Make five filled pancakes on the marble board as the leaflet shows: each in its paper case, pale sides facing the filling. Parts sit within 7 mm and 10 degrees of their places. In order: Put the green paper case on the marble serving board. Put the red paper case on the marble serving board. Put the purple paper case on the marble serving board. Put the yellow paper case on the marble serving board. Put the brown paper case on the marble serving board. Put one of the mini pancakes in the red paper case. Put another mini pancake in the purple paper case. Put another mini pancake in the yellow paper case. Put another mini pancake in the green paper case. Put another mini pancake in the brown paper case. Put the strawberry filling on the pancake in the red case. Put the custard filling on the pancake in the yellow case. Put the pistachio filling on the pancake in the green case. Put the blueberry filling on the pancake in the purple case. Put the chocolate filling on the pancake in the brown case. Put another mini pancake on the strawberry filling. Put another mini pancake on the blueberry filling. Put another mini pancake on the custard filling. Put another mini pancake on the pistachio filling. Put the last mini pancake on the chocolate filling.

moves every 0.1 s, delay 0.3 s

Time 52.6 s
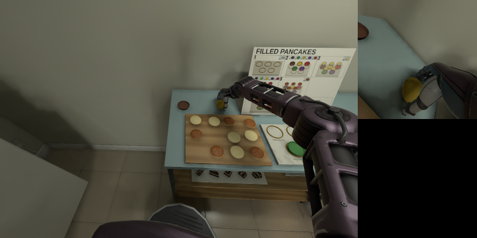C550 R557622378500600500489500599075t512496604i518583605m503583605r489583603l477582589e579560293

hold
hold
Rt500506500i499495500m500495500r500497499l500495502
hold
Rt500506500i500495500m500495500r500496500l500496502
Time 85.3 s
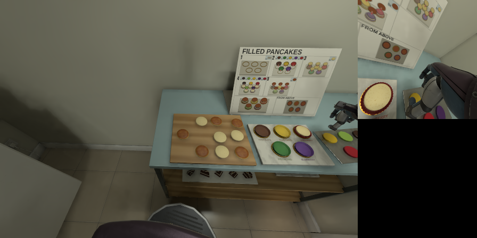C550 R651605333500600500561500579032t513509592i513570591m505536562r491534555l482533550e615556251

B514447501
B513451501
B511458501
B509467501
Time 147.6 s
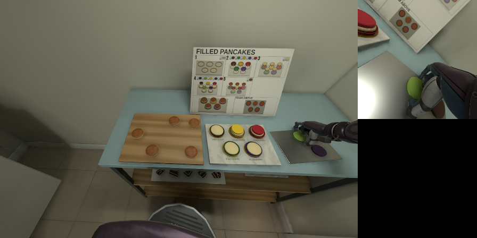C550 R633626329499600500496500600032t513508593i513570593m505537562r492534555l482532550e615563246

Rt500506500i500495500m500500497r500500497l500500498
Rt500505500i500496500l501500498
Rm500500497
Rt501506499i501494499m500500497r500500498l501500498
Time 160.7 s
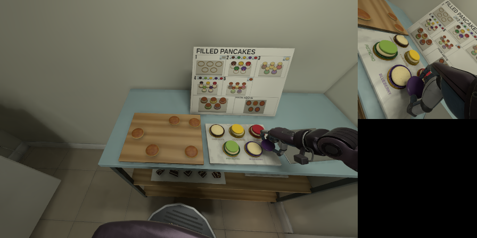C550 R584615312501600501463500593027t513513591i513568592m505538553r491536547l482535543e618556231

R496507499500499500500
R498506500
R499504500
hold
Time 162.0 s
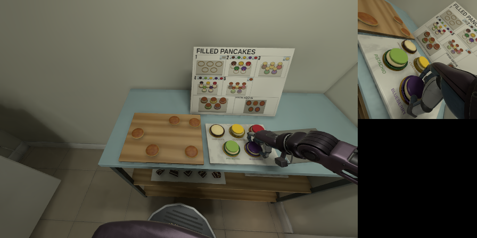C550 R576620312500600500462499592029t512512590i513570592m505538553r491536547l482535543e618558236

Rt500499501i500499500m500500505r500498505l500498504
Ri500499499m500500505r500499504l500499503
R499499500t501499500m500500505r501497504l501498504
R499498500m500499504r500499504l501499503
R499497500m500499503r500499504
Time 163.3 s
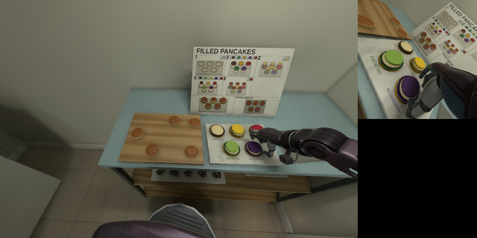C550 R578616313499600500465499594035t513507593i513572594m505536562r492533555l482533550e618557234

R550499512500518500500
R550500512500518500500
R550500512500518499500
R549499512500518499500e500496509
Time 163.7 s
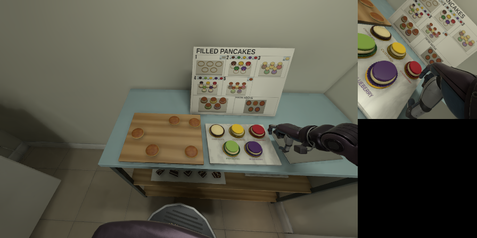C550 R597614318500600500487500599035t513507593i513572594m505537562r491533555l482533550e618556232

R549499512500518499500e499496513
R550499512500518499500e498499516
R550501511500518499500e497503518
R549503512500518499500
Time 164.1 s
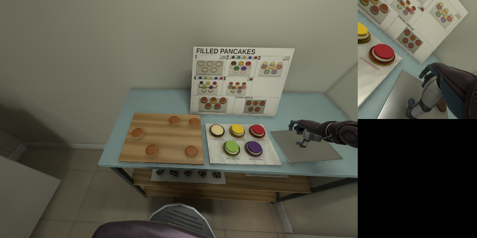C550 R618614322499600500512500599035t513507593i513572594m505537562r491533555l482533550e618556234

R544507511500516499500
R534512509500512499500
R523514506501508499500
R512513503501505499500
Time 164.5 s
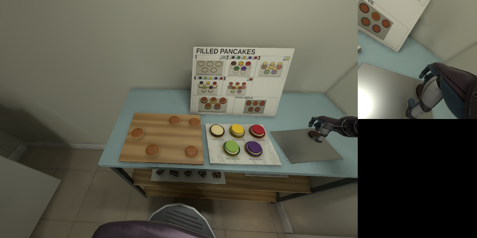C550 R639615327499600500537500593035t513507593i513572594m505537562r491533555l482533550e617556242

R505510501
R501506500500501499500
R499503500
hold
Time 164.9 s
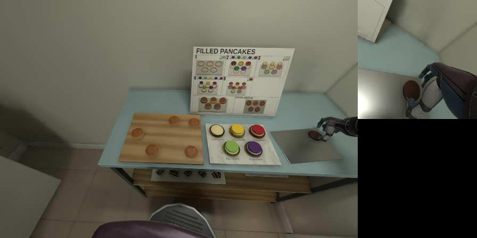C550 R650620330499600500549500587035t513507593i513572594m505537562r491533555l482533550e615560249

hold
hold
R499503499t500502499i500498500
R499506499t500505499i500495500m500500499r500501499l500500499
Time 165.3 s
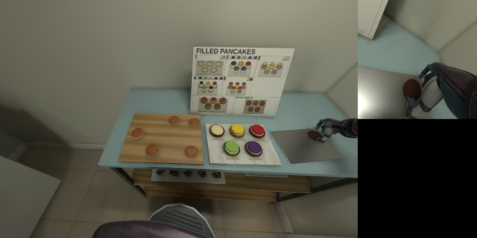C550 R650622330500600500550500587035t513507593i513572594m505537562r491533555l482533550e614561250

R498508499t500502499i500498500m500500501r500501500l501500500
R498508500t500504499i500496499m500500499r500500499l500500499
R499507499t500506499i501494499m500500497r500500498l501500498
R499505499t500504500i500497500m500500497
Rm500500497r500500498l501500498
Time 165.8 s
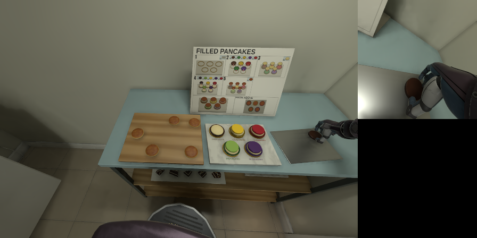C550 R650624330500600500549500587030t513510592i513569594m505537562r492534555l482533549e614562250

Rt500504500i500496499m500500497r500500498l500500498
Rr500500498
Rm500500497r500500498l500500498
Rr500500498
Rt500506500i501494499m500500498r500500498l500501498
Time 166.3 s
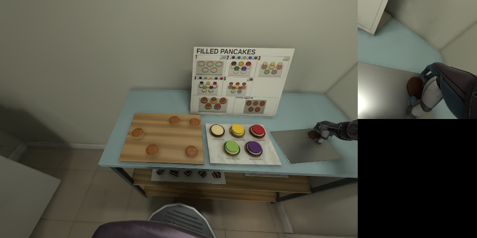C550 R651626330500600501549500587029t513511591i513569593m505537558r492534552l482533546e614563251

R499501500t500507500m500500498r500501498
R499500500t500508498i501492497
Rt501509498m500501498r500501499l500501499
Rr500501499
Rt500507499
hold
R499498500r500501499
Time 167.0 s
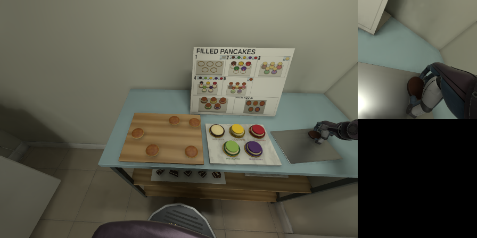C550 R650626330500600500549500587028t513512591i513568592m505537553r492534548l482534544e614563251

R499496500
R499493500
R499492499
R499490499
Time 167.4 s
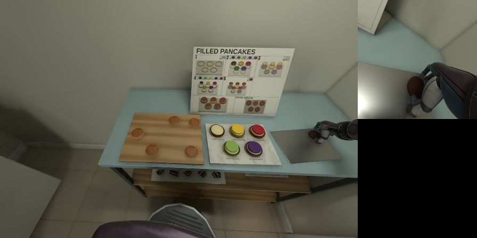C550 R650626330500600500549500587028t513512591i513569592m505538553r492536547l482535543e614563251

R499492499
hold
R498498500
hold
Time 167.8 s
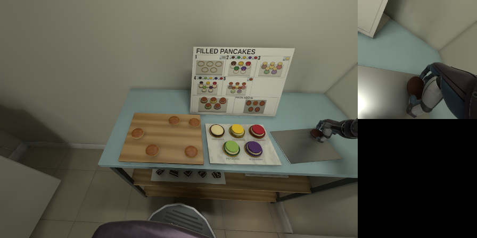C550 R650623330500600500550500587028t513512591i513568591m505538553r492536547l482535543e614561250

hold
R496492499
R492485500500499500500
R480480500500497500500
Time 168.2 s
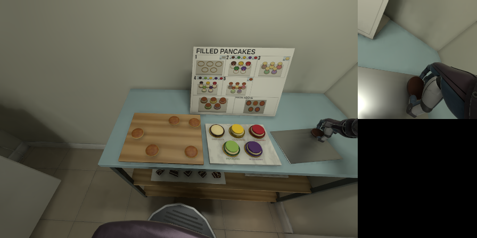C550 R650622330500600500550500587028t513512591i513568591m505538553r492536547l482535543e614561250

R469479500500496500500
R457483501500494500500e504489486
R449489502500493500500e503490491
R445495502500492500500
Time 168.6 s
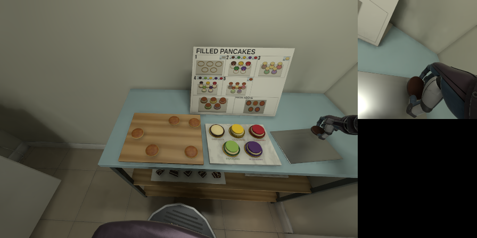C550 R645616330500600500547500588028t513512591i513568591m505538553r492536547l482535543e615559247

R443498502500491500500
R443500502500491501500
R444500502499492501500
R444500502499492500500
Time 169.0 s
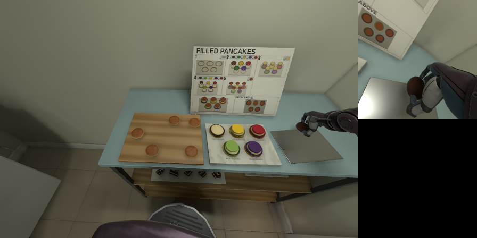C550 R625612331501600501538499592028t513512591i513568591m505538553r492536547l482535543e617555243

R444500502500491500500
R444500502500491501500
R444500502500492501500e494501519
R444500502500492500500e493500521
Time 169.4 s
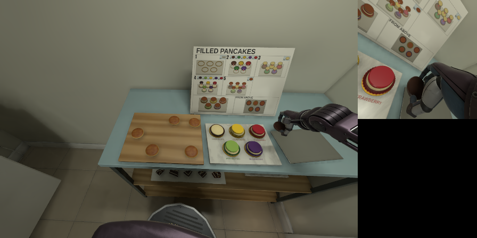C550 R602612332501600500527499596028t513512591i513568591m505538553r492536547l482535543e616556245

R444499502500492500500e491501524
R444500502500492500500e488502528
R444500502500491500500
R444500502499491501500
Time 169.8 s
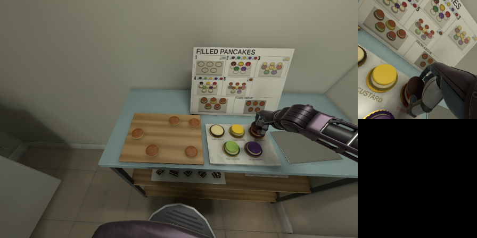C550 R580613333500600501516499599028t513512591i513568591m505538553r492536547l482535543e614557253

R445500502499492501500
R452504501500493500500
R462507501501494500500
R475510501
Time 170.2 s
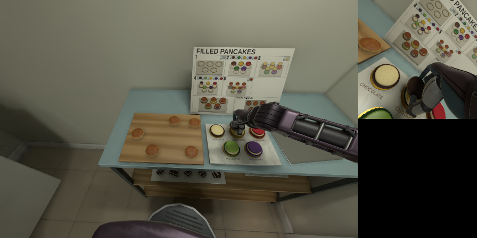C550 R557613334500600500504500600028t513512591i513568591m505538553r492536547l482535543e608558264

R485512500500498500500e492506509
R493511499e496504504
R497509499e499503501
R499506500
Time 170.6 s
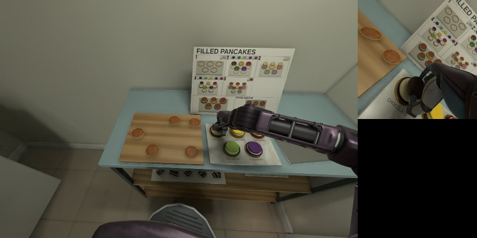C550 R544616334500600501497499600028t513512591i513568591m505538553r492536547l482535543e602562273

R499503500
hold
hold
hold
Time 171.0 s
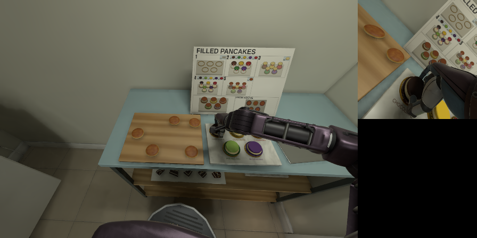C550 R543619334500600501496499600028t513512591i513568591m505538553r492536547l482535543e601563275

Rt500504499i500496500
Rt499500500i500499500
Rt499498500i500502501
Rt500495502i500504503
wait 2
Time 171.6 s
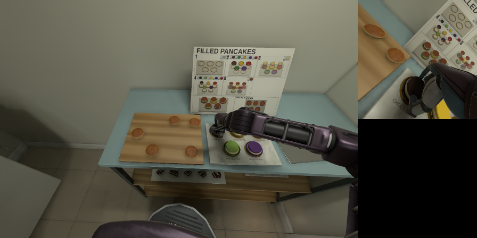C550 R543619334500600500496500600029t513512591i513569592m505538553r492536547l482535543e601563275

Rt500498501i500499500m500499504r500500502l500500501
R499499499i500499500m500500505r500499503l500499504
R499498499m500500506r500498506
R499497500m500500505l500499502
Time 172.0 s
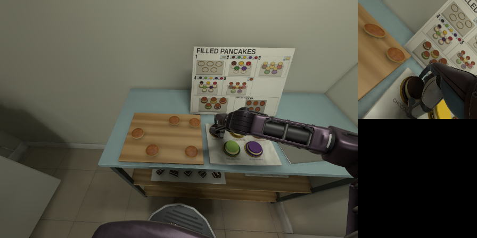C550 R543620334500600500496500600035t513508593i513573595m505538553r492536547l482535543e600563275

R499495500m500499504r500500503l500500501
R499492500m500499503r500500502l500500501
R496488501m500500502
R490484504r500499502l501499503
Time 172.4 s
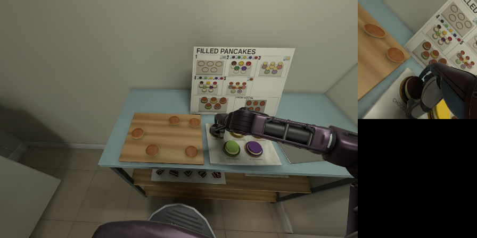C550 R543619334500600500496500600036t513506593i513572594m505537559r492534552l482534547e601563275

R480485508500499500500
R470488514500497500500
R463494518500497500500
R461501520500497500500e469502527
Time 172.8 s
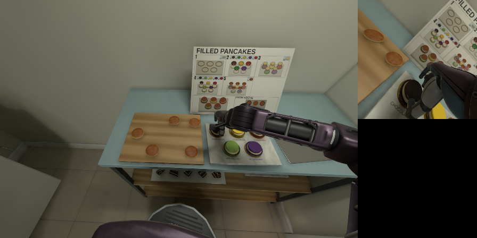C550 R541615335500600500496500600035t513506593i513572594m505537562r492534555l482533548e600561276

R464508517500497500500e472504522
R472513513e477507516
R482514507501498500500
R490512504
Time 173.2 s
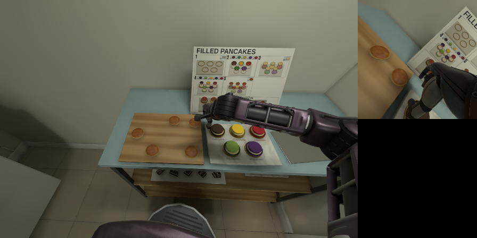C550 R528612342500600500492500600035t513506593i513572594m505537562r492533555l482533550e590560286

R495509501
R497506500
hold
hold
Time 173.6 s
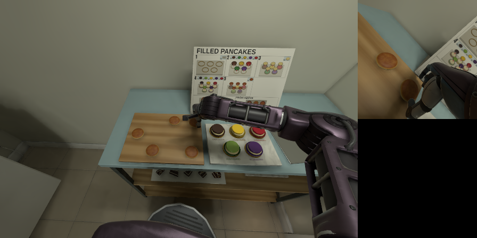C550 R520618346500600500489500599035t513506593i513572594m505537562r492533555l482533550e582563291

hold
R500504499t500502499i500499500
R499508499t500505499i500496500m500500499r500501499l500500499
R499510499t500502498i500498497m499500500r500501500l500501500
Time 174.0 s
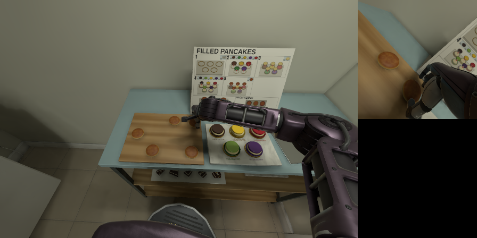C550 R519619346499600501489499599035t513506593i513572594m505537562r492533555l482533550e582565291

R499510499t500503500i500498500m500500499
R499508499t500505499i500495499m500500498r500500498l500500498
R499505500t500499500i500501499m500500501r499500500l500499500
R499503500i500501498m500500501r500500501
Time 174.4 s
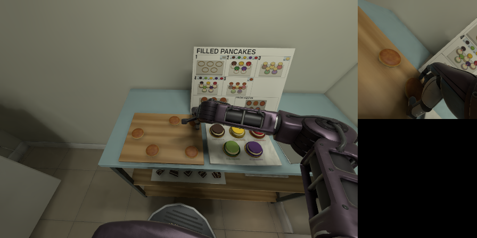C550 R519623346500600501489499599031t513510592i513569593m505537562r492534555l482533550e581566291

Rt500498500i500501498
Rl500500501
hold
hold
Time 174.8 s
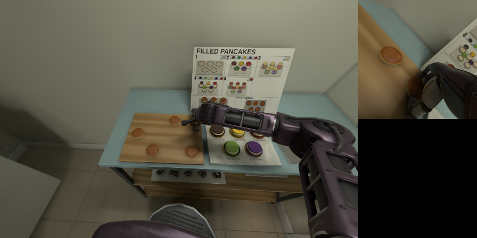C550 R519624346499600501489499599032t512509591i513570592m505537562r492534555l482532550e581568291

Ri501494500
hold
Rt501501500i500499500
Rt501504500i500499500m500500499r500500499l500500499
Rt501506500i500497499m500500497r500500497l501500498
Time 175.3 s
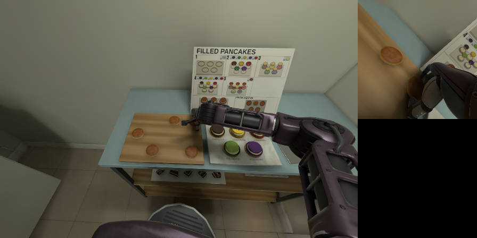C550 R519624346499600500489500599032t512509591i513569591m505537562r492534556l482532550e581568291

hold
Rt500505499m500500497l501500498
Rm500500497r500500498l500500498
Rt501505499i501494500r499500498l500500498
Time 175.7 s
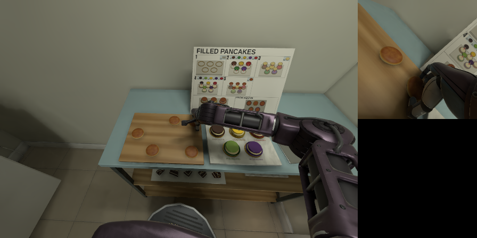C550 R519624346499600500489499599030t512510591i513568591m505537561r492534555l482532549e581568291

R499500500m500500497r499500498
hold
Rr500501498l500501499
hold
R499498500
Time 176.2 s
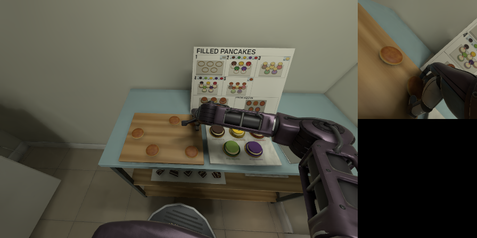C550 R519624346499600501489499599028t513512591i513567591m505537556r491534551l482533546e581568291

R499496500
R499493500
R499492499t499505500i500495499l500501499
R499491499t499505499i500494498m500501499r500501498
R499493499
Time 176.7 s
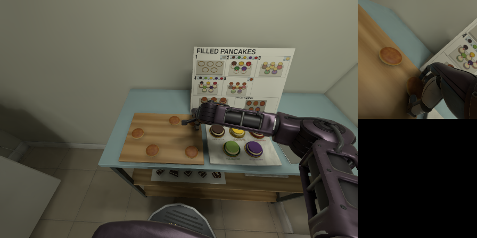C550 R519623346499600501489499599026t513513591i513566591m505537555r492535550l482533545e581568290

Rt500506499m500501498l500501498
hold
hold
R502492499
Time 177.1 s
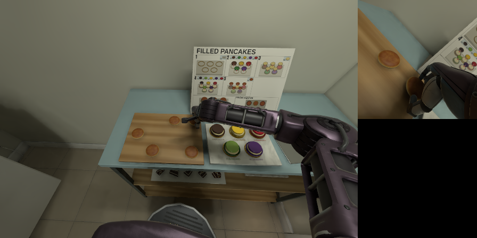C550 R519620346499600501489499599026t513513591i513565591m505538554r492536548l482534544e582566291

R508485498
R520481495e517484491
R532482493
R544488491
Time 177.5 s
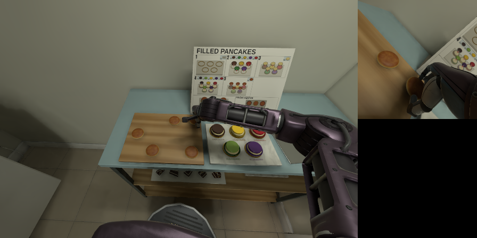C550 R520619346500600501489499599026t512513591i513565591m505538553r492536548l481535543e582565290

R552494490
R556497489
R556498488e533491462
R555499488
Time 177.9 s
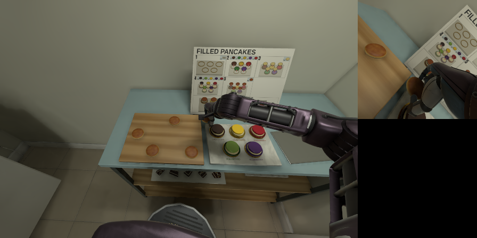C550 R535613343499600501489499599025t512514591i513565591m505538553r492536548l481535543e592560284

R555500489
R557500489
R555500489
R548501490
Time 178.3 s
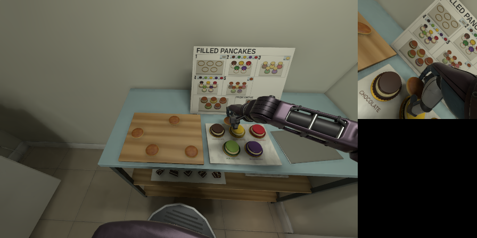C550 R558612339499600501489499599025t512514591i513565591m505538553r492536548l481535543e606557268

R540502492e509495477
R527505495
R517507497
R508508498
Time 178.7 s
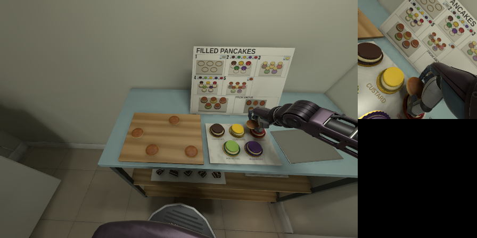C550 R580612335499600501489499599025t512514591i513565591m505538553r492536548l481535543e613556254

R502507499
R499506499
hold
R499501500
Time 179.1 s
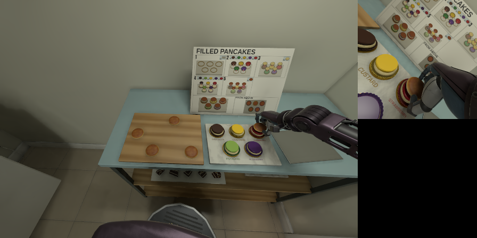C550 R587616333499600501489499599025t512514591i513565591m505538553r492536548l481535543e615556250

hold
hold
hold
Rt501502500i500497500
Rt499500500i500499500
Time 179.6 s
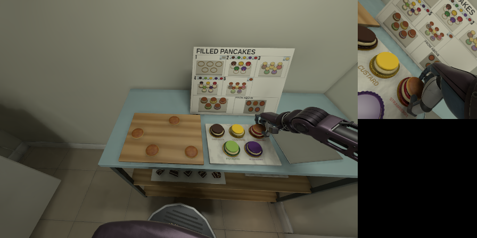C550 R587617334499600501489499599025t512514591i513565591m505538553r492536548l481535543e615557250

Rt500498500i500502500
Rt498496500i500504500
Rt500493503i499507503m500499502r500500501l500500501
Ri499505503m500499505r500498503l500500503
Rt501497502m500498506r500498504l500499503
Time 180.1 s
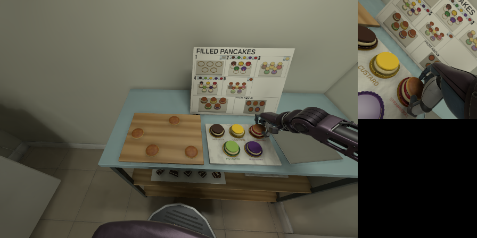C550 R587617334499600501489499599027t512513591i513566591m505538553r492536548l481535543e615557250

Rm500499506r500498503l501498505
Rm500500504r500499503l501499503
Rm500501503
R498498499r500500502l500500501
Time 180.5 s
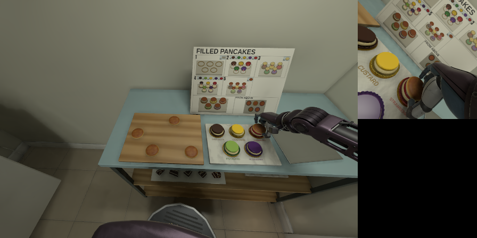C550 R587617334499600501489499599035t512507594i512572594m505536558r492534551l481535546e615557250

R498497500m500500501r500500502l500500501
R499494500
R499491500
R493489497500498500500r500501501
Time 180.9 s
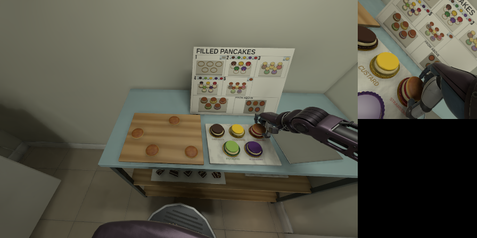C550 R587617333499600501489499599035t512507594i512572594m505537562r492533554l482534549e615557250

R483489494500494500500l500499501
R470491490500489500500
R459495487500485499500
R452498485500482499500
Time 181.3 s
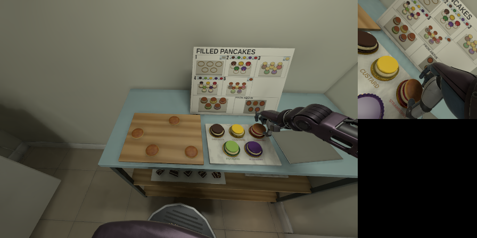C550 R585613333499600501487499599035t512507594i512572594m505537562r492534555l482534549e615556250

R449500484499481500500
R449500483499481501500e495497514
R449500483500481501500e493498517
R450499484500481500500
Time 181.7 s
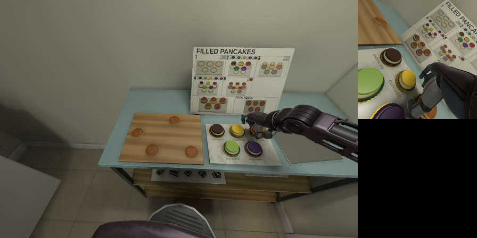C550 R568612328500600501466499594035t512507594i512572594m505537562r492534556l482533550e615555251

R450500484500481500500
R450499484500481500500
R450500483499481501500
R449501483499481501500
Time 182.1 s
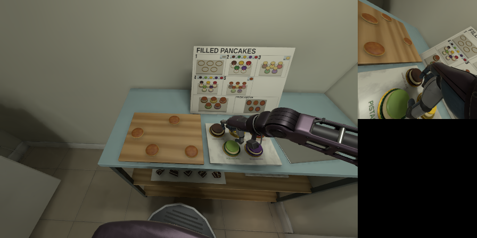C550 R548611321500600501442500581035t512507594i512572594m505537562r492534556l482533550e612554258

R450504484500481500500
R454507486500483500500
R464512488500487500500
R475514491500491501500
